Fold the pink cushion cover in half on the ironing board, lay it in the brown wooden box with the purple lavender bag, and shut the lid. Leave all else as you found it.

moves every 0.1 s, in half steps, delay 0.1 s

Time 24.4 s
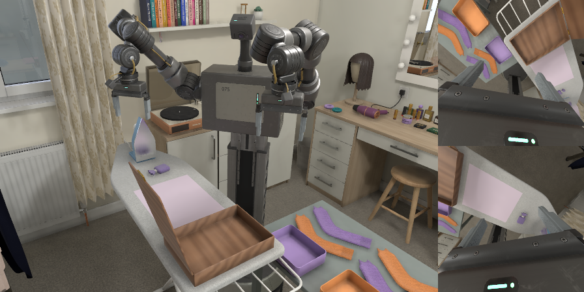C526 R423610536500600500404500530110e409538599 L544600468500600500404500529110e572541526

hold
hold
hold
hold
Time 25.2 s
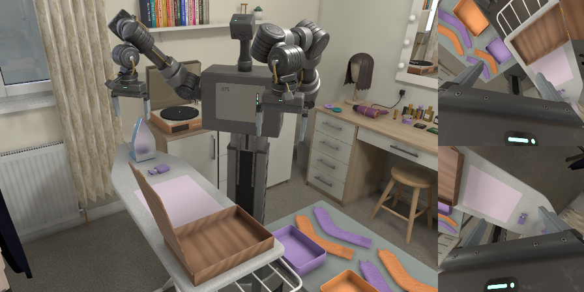C526 R423610536500600500404500529110e409538598 L544600468500600500404500529110e573541525

R509538493500422500466 L472556540500530500466e560488499
R513552490500394500500 L462576555500542500500e564496492
R515552490500388500462 L458582557500544502460e548510482
R513554492500386500500e485524478 L457584559500544502461
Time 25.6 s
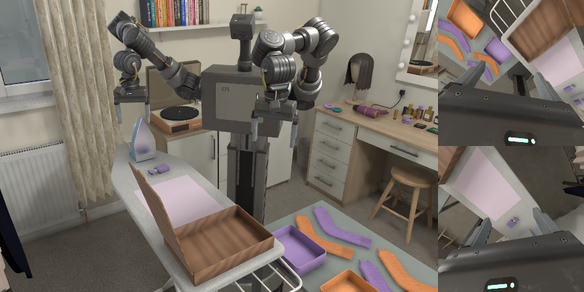C526 R424615535500600500400500495089e408540596 L541607474501600500409501542104e581539525

R513556490500384500474e483528474 L453584562500544502462
R513556490500382500500e481534472 L453582562500540500500
R513556490500382500486e485534472 L451582564500536500482
R513554490500384500500e487532473 L451578564500530500500
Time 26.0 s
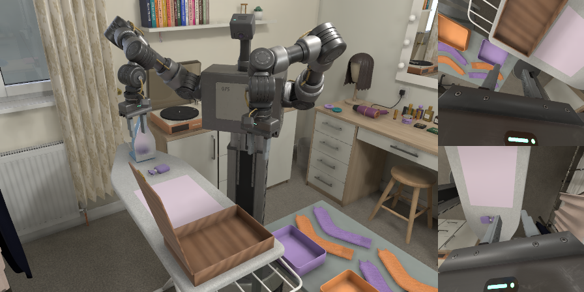C526 R427628533500600500443500418041e406545591 L531626487500600500428500570044e585544520

R515554490500384498500e487536471 L449576566500524502495
R515554490500382500500e491532471 L447574567502518502500
R513556490500382500500e486540469 L443572567502514500500
R513554488498384500500e491536471 L443570567500510500500
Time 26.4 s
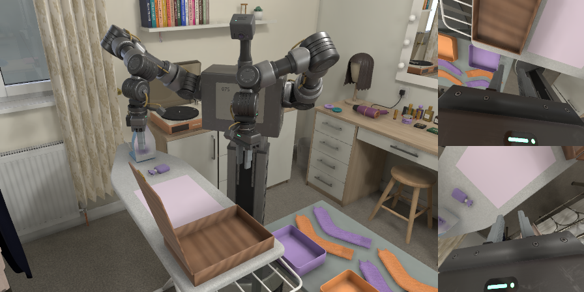C526 R430637531500600500510500401030e403552585 L522640499500600499441500581030e578550516

R513556490500384498497e493534473 L442568569500508500500
R513554490500384500500e494538470 L442566569
R515552490500384500500 L442564569500502502497
R515554490500384500500 L442566569500500502497
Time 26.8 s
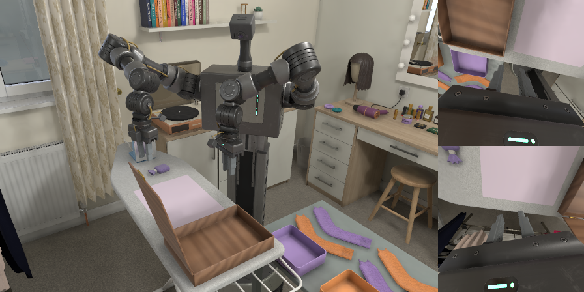C526 R433650529500600500585500448030e402559578 L508656514501600500447500585030e564558514

R513554490500384500500e497538472 L442564569500500500497
R513554490500384500500 L442564569
R513554490500384498500 L440566570e421562513
R513554490500384498500e501538472 L440566570500500502500e428586506
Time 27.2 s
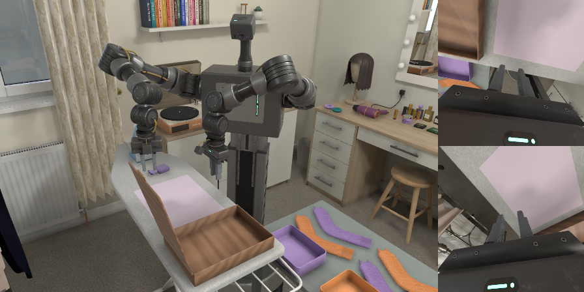C526 R435661527500600501596500527027e402567572 L497670529501600500447501585027e548567516

R515554490500384500500e501542474 L442564569e434604504
R515556490498382500500e507536473 L445560565e437600511
R515556488498382500500e507538473 L452552556
R513552490500384500500e503542475 L472532534
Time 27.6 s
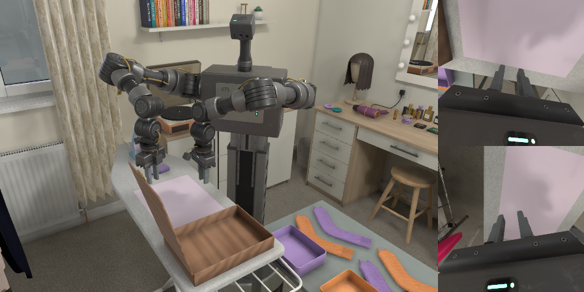C526 R438673525500600500546500589027e403574566 L485683542500600500447500585027e534586518

R513554492500386500500e511536475 L490514515
R513548490500394500500e515524476 L500500502
R515542490500406500500
R509526495500442500500
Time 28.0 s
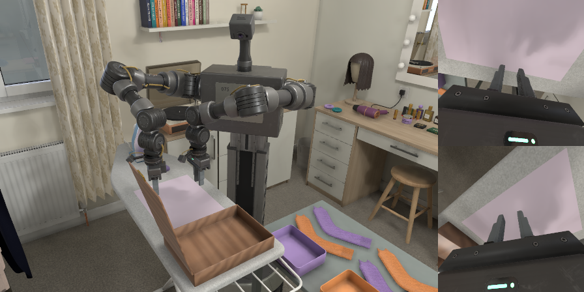C526 R440684523500600500470500596027e406581561 L481687547500600500447500585027e529591521

R502512500500476500500 L500500500
hold
hold
hold
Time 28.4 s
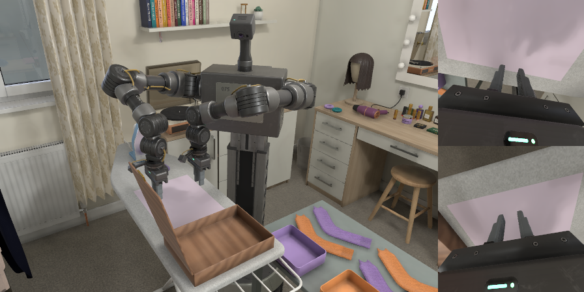C526 R442687522500600500446500584027e407583559 L481687547500600500447500585027e529590521

R502526502 L500528502
R500554504 L498556504500498500500e493564495
R498564504 L498564504e493570495
R498552500 L498552502e494552501
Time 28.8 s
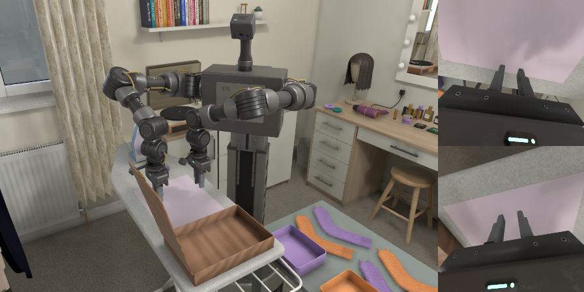C526 R442690522500600500447500585027e407587558 L481690547500600500447500585027e528596520

R502536500 L500536500
R502528504 L502528504
R500512502 L502514502
R500508502500498500500
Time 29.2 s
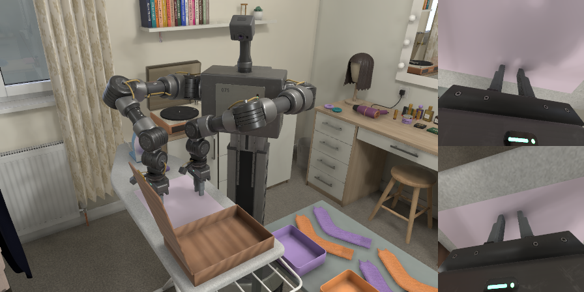C526 R442701523500600500447500585027e407593556 L480701548500600500446500584027e527604520

hold
hold
R500504502 L500504500
R500502502500500500490 L500502500500500500490
R500502502500500500490 L500502500500500500490
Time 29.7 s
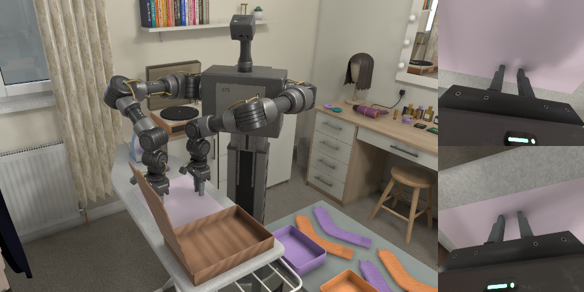C526 R442701523500600500446500584027e407593556 L481701548500600500446500584027e527604520

R500502502500500500490 L500502500500500500490
R500502500500500500491 L502502500500500500491
R500502500502500500491 L502502500500500500491
R500502500502500500491 L500502500500500500495
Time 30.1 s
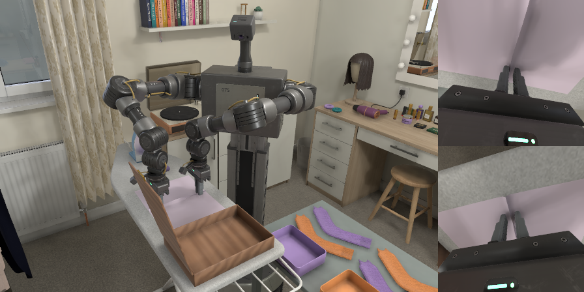C526 R442701523500600499446500584017e407593556 L481701548500600500446500584007e527604520

R500502500500500500494
hold
hold
hold
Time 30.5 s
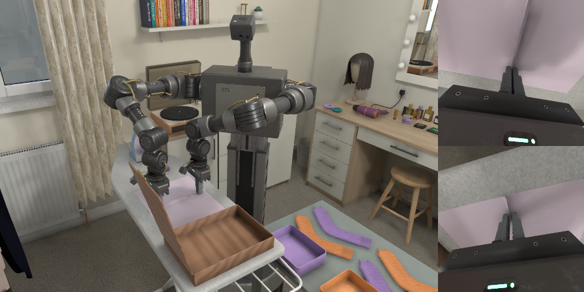C526 R442701523500600500446500584004e407593556 L481701548500600500446500584002e527604520

hold
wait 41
R498472504502500500500 L498474502502500500500
R497442506504500502500 L496442504504500502500
R495410511504500504500e504426516 L493410509509500505500
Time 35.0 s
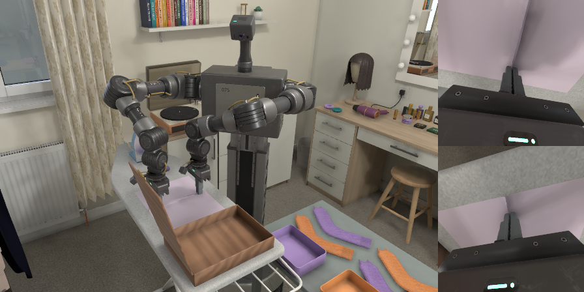C526 R442700523500600500446500584002e407592557 L481700548500600500446500584002e528603520

R494400517507500505500 L492400517511500507500
R488390522509500507500 L488390522513500509500
R485392526511500507500 L485392526515500508500
R481390526511500505500 L483392526513500509500e522438499
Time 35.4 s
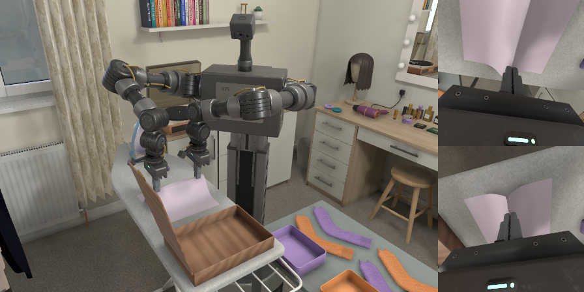C526 R440680526496600504446494584002e407577561 L479680551495600507446492584002e532591518

R484396522509500505500 L484396522511500507500
R500422500 L500422500506500503500
R519454474 L519454474
R538498443 L538498443500500498500
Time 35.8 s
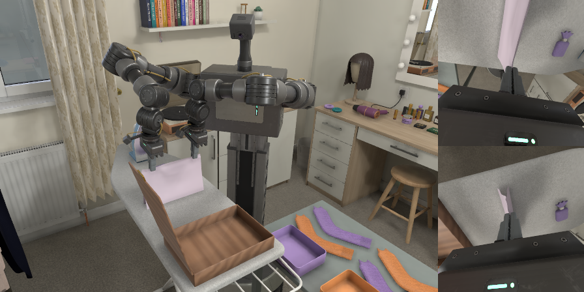C526 R437661530493599509446489584002e409563567 L476661555491599514447484583002e537580518

R549530424500500498500 L547530422496500496500
R549552420498500496500 L549552420496500496500
R544560428494500497500 L544560428494500497500
R539566441494500497500 L539566441491500495500
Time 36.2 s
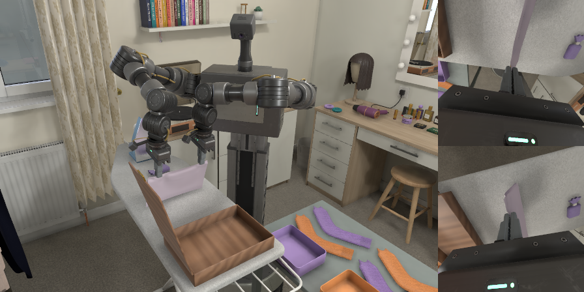C526 R446663516494599509446489584002e419567557 L485663541492599512447486583002e546581511

R536568447494500497500 L534568448491500495500e516530484
R532570448492500497500 L532570450491500495500
R532572448492500497500 L534570448491500495500
R534574446493500495500 L536572447491500495500
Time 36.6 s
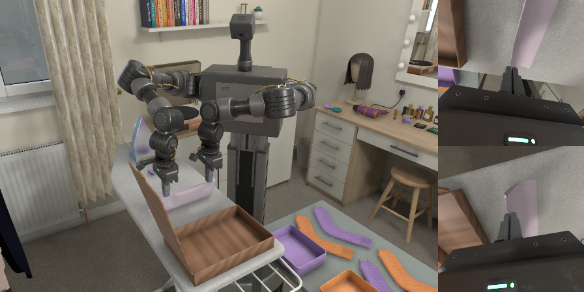C526 R453677505497600505446494584002e426578548 L492677530496600507446492584002e550588507

R534572446493500495500 L534570446491500495500
R534572448494500497500 L534570448491500495500
R532568450 L532568450
R527554459 L528556460
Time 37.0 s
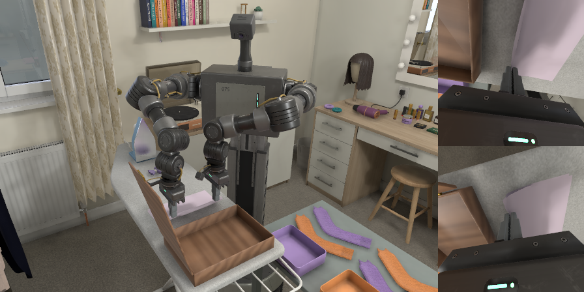C526 R460691494500600501446499584002e435591541 L499691519499600501446499584002e553597504

R519536470498500500500 L519536470
R510518485 L512518484
R504506496
L498500502
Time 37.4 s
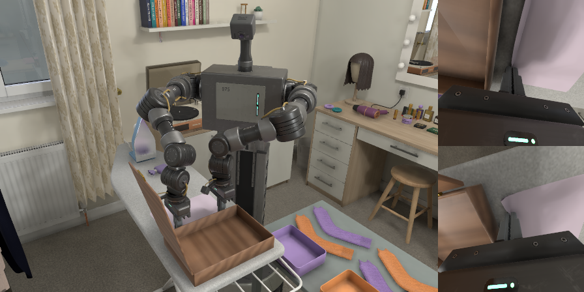C526 R465700487500600501446499584002e443599537 L503700512500600501446499584002e557603502

hold
hold
R500500500500500500522 L500500500500500500522
hold
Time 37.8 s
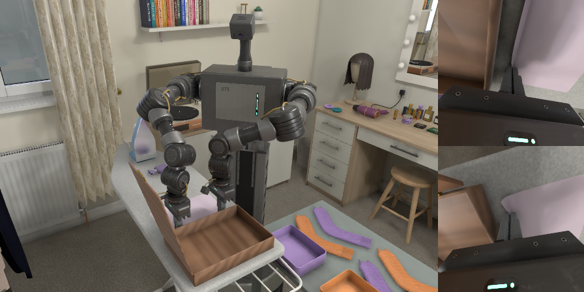C526 R464700487500600500446500584002e443599537 L503700512500600500446500584002e557603502

hold
hold
hold
hold
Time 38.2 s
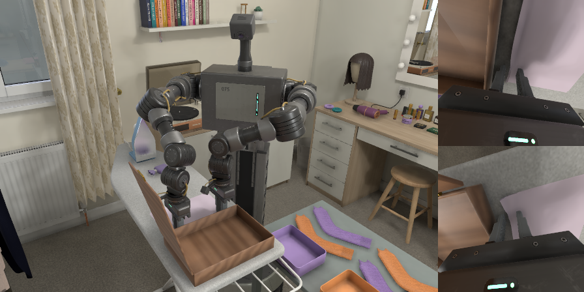C526 R464700487500600500446500584024e443599537 L503700512500600500446500584024e557603502

R500496500 L500496500e496490502
R500482500 L500482502
R500470500 L500470502
R500466502 L502468500
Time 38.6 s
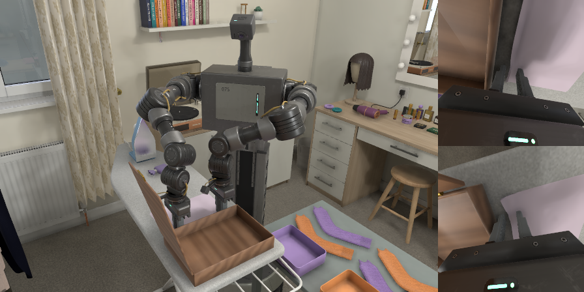C526 R464699487500600500446500584024e442598537 L503699512500600500446500584024e556601503

R502474502 L502474500
R500486500 L500484500
hold
R500500500
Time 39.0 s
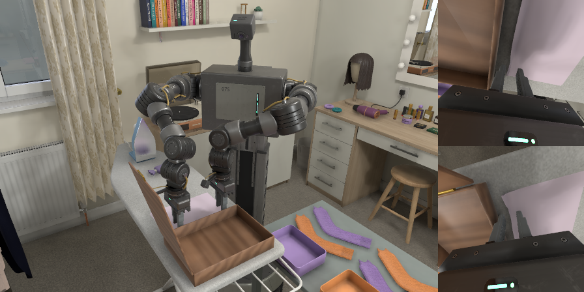C526 R465693487500600500446500584024e442595538 L503693512499600500446500584024e557598503

hold
hold
hold
R500514500 L502516500
R500530498 L502530498
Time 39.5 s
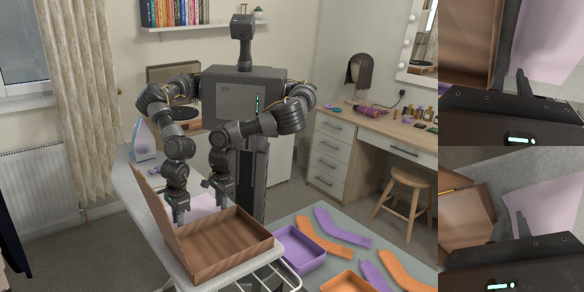C526 R465693487500600500446500584024e442595538 L503693512500600500446500584024e557598503

R500536498 L500534498
R500528498 L498526498
R500516500 L500516500
hold
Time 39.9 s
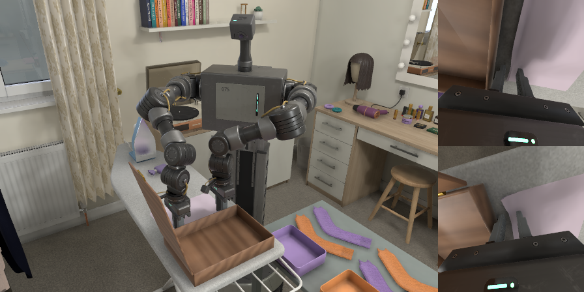C526 R464699487500600500446500584024e443599537 L503699512500600500446500584024e557602502

hold
R500498502500500500476 L500500502500500500476
hold
R500500500
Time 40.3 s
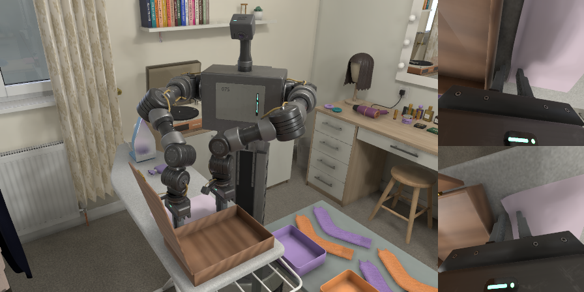C526 R465700487500600500446500584022e443599537 L503700512500600500446500584024e557603502

hold
hold
hold
hold
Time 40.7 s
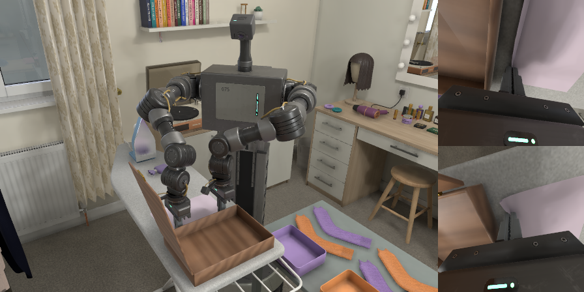C526 R465700487500600500446500584001e443599537 L503700512500600500446500584002e557603502

hold
R500468500494500497500 L500468498
R502434498489500493500 L502434498
R502404498489500491500 L502406498e509430505
R502398498489500493500 L502398498e509420509
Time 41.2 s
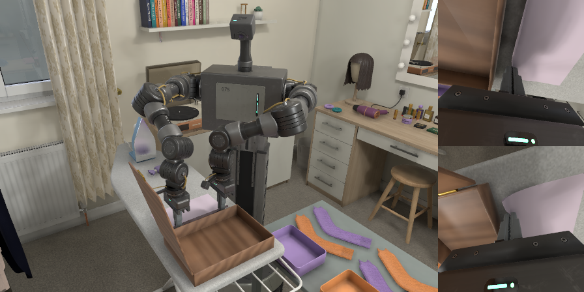C526 R465692487502600495446505584001e439594539 L503692512500600500446500584002e558599502

R501388494489500493500 L501388492
R503390490489500491500 L505390489e516414516
R506392483489500491500 L506392485e517406524
R510396481489500493500 L510396481e519412526
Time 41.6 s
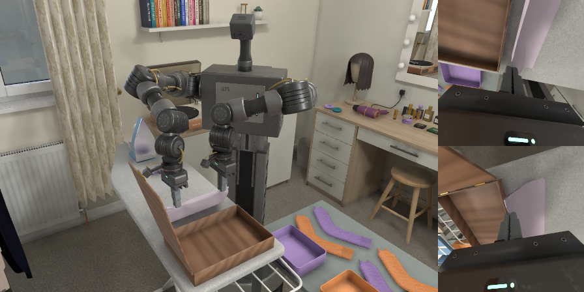C526 R465672485507599488447514583001e432580545 L504672510500600500446500584002e561582504

R514394478489500493500 L511394477e523420525
R515402474489500493500 L515404474e520420532
R520430467487500491500 L518432468e521440526
R524472461487500491500 L524472461
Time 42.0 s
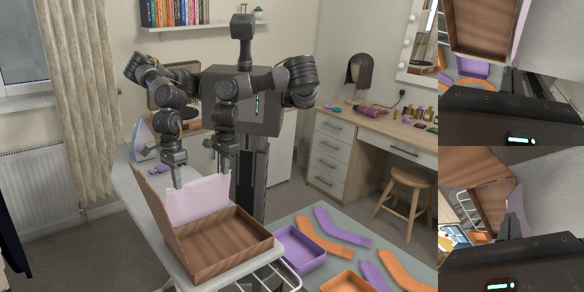C526 R468649480513597480448524582001e431569549 L506649505500600500446500584002e566564510

R530528448487500491500 L530526450
R537570437489500493500 L537568439
R544592430489500493500 L544590430498498498500
R546588428487500491500 L546588426494498497500
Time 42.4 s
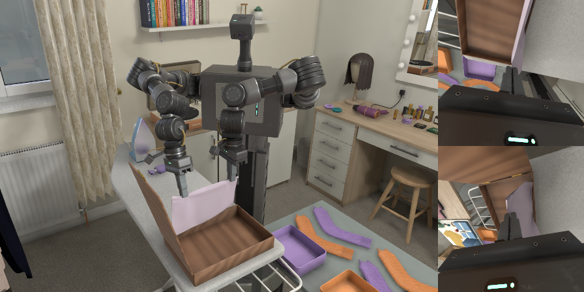C526 R474656470518594472449533580001e435574546 L513656495500600501446499584002e570565508

R544586432487500491500 L544584432491500495500
R541586439485500492500 L541584441491500495500
R537588441485500492500 L538584443491500495500
R537588441487500491500 L537586441492500497500
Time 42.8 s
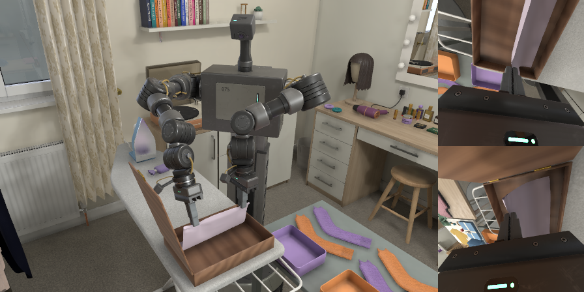C526 R483673457523591464451543576001e443590538 L522673482503600496446505584002e573577503

R537586439487500493500 L537588441492500497500
R538580443487500493500 L538584443494500497500
R533566454485500494500 L531570454493500495500
R522548467487500493500 L522554467491500495500
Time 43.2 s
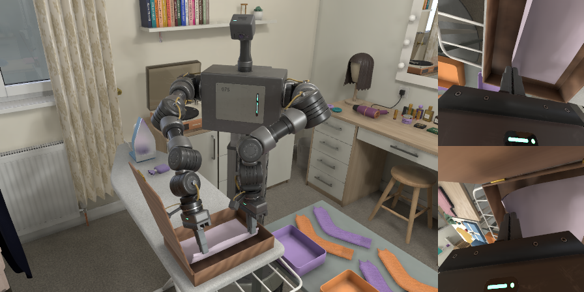C526 R490689445528586457453551572001e455608535 L529691470506599492446510584002e573589499

R512528480491502495500 L510534483
R505516491496502496518 L505520491498500500515e505526495
R504506496 L502508496500500500500
hold
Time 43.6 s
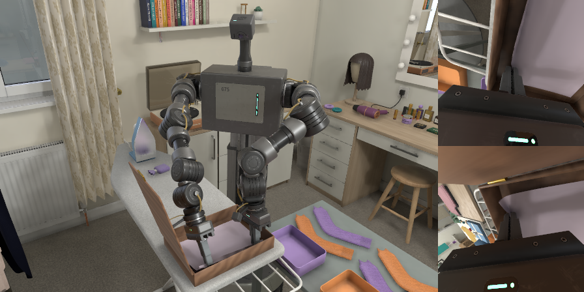C526 R493695441530583453456556570001e462618535 L531697466507599489446513583010e573596498

hold
R498500500
hold
hold
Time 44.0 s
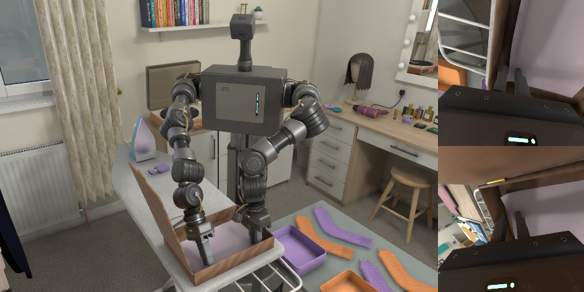C526 R493695441530583453456556570019e462618535 L531698466508599489446514583017e573597498

hold
R491468513 L502474500
R481434528500500502503 L500448500498500500503
R469406544502500502500 L500428500498500502500
R465410561504500502511 L498426504499500506507
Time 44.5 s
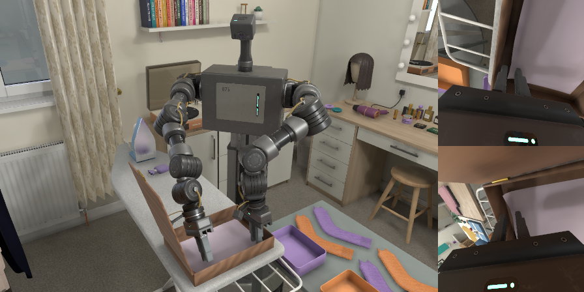C526 R491689443530583453455556570020e454611535 L532693465507599488446514583017e574594498

R453428576511500505500 L504424500497502510500
R444454589517500510510 L506422497494502515510
R439480600522500514500 L509422493491502523500e577450507
R436492604524502515511 L511420493490502531512e600456510
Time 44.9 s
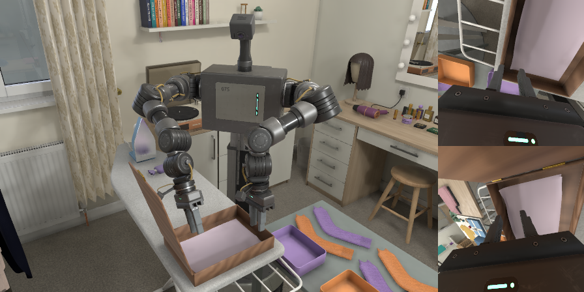C526 R482675458526587458454550573041e437594540 L532678466501599485446513583034e583584499

R432500609526502515500 L513418492488502538500e618468514
R434500608526502515510 L513420492487502540510e621482518
R434502610526500513500 L513422490485502540500
R436502608525500511507 L513428492486504538509
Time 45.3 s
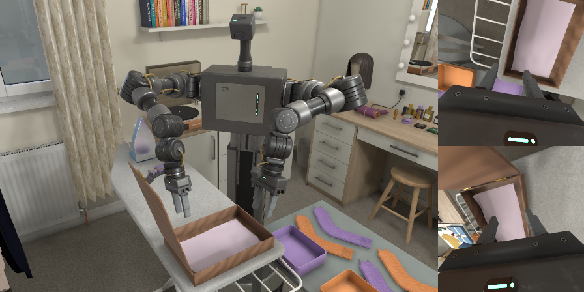C526 R471674476518594470451535580059e426584546 L534663464480596479445507583053e605577502

R436504610525502511500 L511434493488504536500
R439504612523502509507 L509442495490502531500
R445504613521502506500 L506464497492502519500
R447506615520500502504
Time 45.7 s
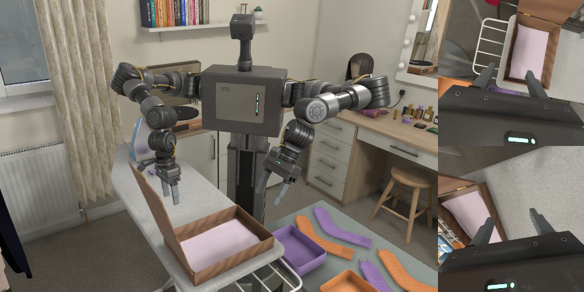C526 R457674500510599487449516585076e416579554 L537648462454584470446501584065e625579507

R449508615520500500500 L498500500500500500500
R451510615518500498503e442494555
R455512616515502494500e441498561
R461510615515502492500e436506568 L502500500
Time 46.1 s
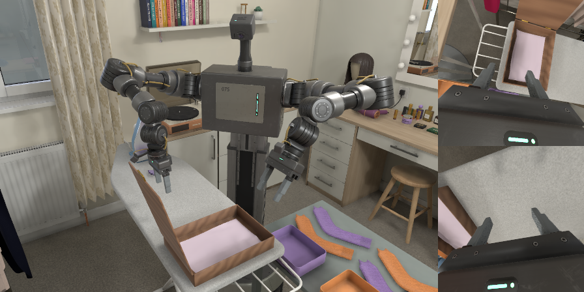C526 R447675523509600499449506586083e404577564 L537646462452582469446500584065e627579508

R465512617515500490500e434516574
R467512617513500488500e431532583
R469514616512502486500e430542591
R469516616510502485500e433546601
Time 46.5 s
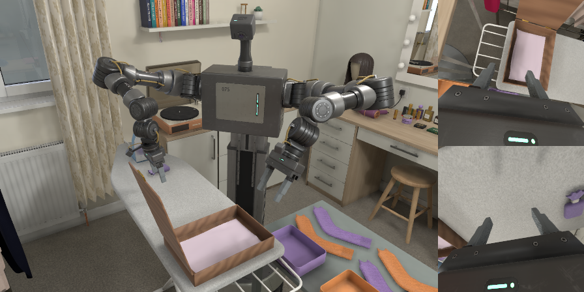C526 R440678546516598507450501587083e390580580 L537646462452582469446500584065e627579508

R471516616510500485500e438550608
R473516616510500485500e447556613
R473514616510502485500
R473514614510502485500
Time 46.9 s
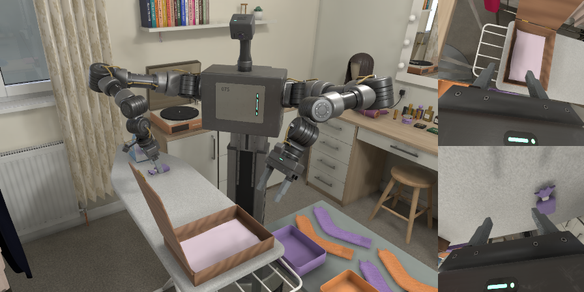C526 R434681569526596514451501587083e377591601 L537646462452582469446500584065e627579507

R476512606511500487500
R481510591509500487500
R488506556
R496504521504500498500
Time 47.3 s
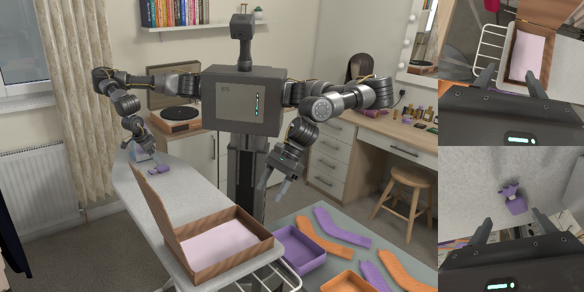C526 R429683591536591519451501587083e372599625 L537646462452582469446500584065e627579507

hold
hold
hold
R505520507
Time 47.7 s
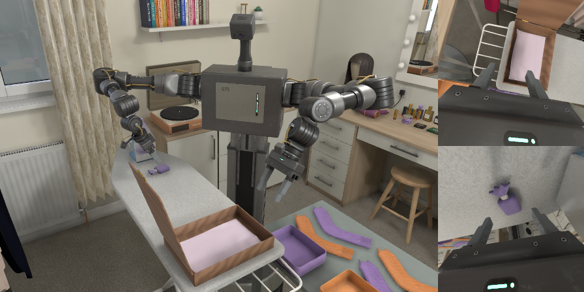C526 R429684593537591521451500587083e372600628 L537646462452582469446500584065e627579507

R512542515
R518554514
R520552512e498532486
R519546510e499536488
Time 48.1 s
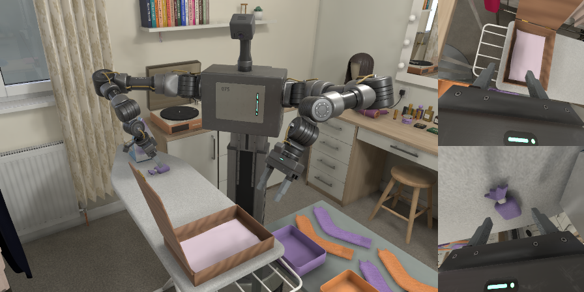C526 R431691596537591521451500587083e372603626 L537646462452582469446500584065e627579507

R517538510
R511522507
R504508502
hold
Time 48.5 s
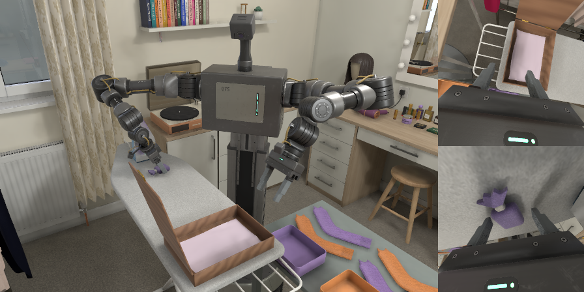C526 R434698597537591521451500587083e372608624 L537646462452582469446500584065e627579507

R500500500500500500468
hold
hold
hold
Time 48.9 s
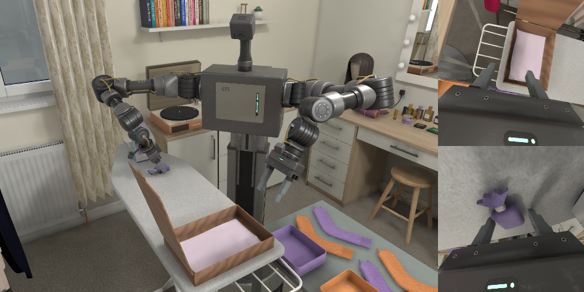C526 R434698597537591521451500587064e372609624 L537646462452582469446500584065e627579507

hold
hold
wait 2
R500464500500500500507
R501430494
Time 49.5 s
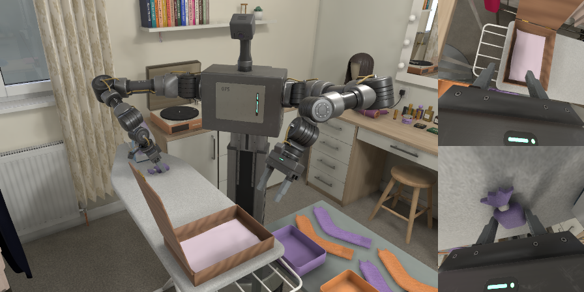C526 R434698597537591521451500587058e372609624 L537646462452582469446500584065e627579507

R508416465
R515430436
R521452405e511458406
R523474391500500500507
